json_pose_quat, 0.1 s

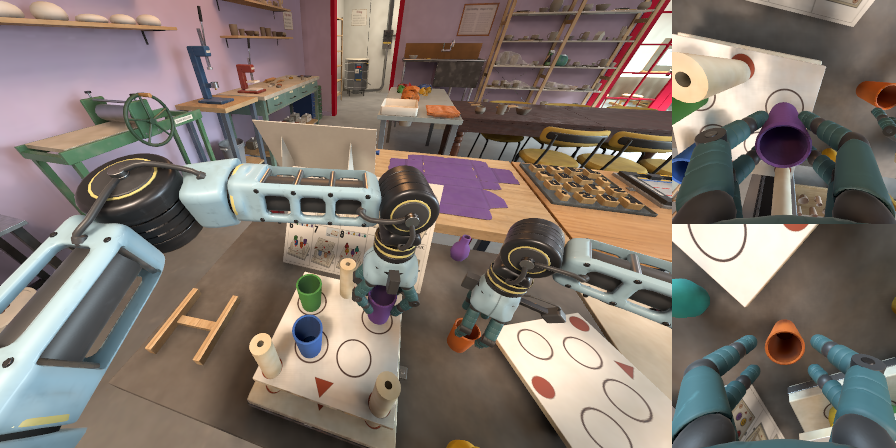R 394 -256 98, 0 0 -100, -87 50 0, 55, tips 19 -35 130, 19 35 131, -19 35 131, -19 -35 130. L 379 -56 178, 0 0 -100, 0 -100 0, 29, tips 19 22 130, 19 -23 131, -19 -23 130, -19 23 131. Base. Camera 139 6 551, 77 7 -63, 9 -100 0
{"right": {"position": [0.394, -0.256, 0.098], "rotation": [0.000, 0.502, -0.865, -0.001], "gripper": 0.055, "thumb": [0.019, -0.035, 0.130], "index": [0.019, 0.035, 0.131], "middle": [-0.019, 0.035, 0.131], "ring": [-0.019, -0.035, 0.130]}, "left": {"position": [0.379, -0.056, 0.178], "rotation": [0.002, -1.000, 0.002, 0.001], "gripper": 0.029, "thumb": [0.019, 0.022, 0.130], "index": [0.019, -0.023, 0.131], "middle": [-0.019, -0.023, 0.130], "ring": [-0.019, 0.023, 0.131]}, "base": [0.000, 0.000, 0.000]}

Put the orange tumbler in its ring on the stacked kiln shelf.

{"right": {"position": [0.394, -0.254, 0.098], "index": [0.019, 0.036, 0.131], "middle": [-0.019, 0.036, 0.131], "ring": [-0.019, -0.036, 0.131]}, "left": {"position": [0.379, -0.054, 0.177], "rotation": [0.002, -1.000, 0.002, 0.000], "gripper": 0.014, "thumb": [0.018, 0.013, 0.128], "index": [0.019, -0.008, 0.126], "middle": [-0.019, -0.010, 0.126], "ring": [-0.019, 0.009, 0.126]}}
